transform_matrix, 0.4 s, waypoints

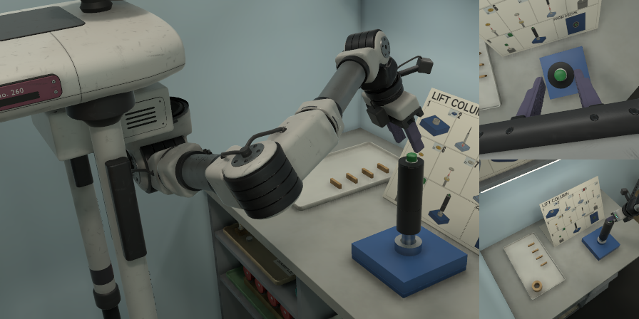R 680 -193 297, 44 -2 -90, -6 -100 -1, 45. Base. Camera -106 -1036 819, 40 81 -43, 87 -48 -8
matrix: 0.895 -0.057 0.443 0.680 -0.054 -0.998 -0.019 -0.193 0.443 -0.007 -0.896 0.297; gripper: 0.045
base: 0.000 0.000 0.000

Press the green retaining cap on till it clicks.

matrix: 0.896 -0.058 0.441 0.655 -0.056 -0.998 -0.019 -0.192 0.441 -0.008 -0.898 0.367
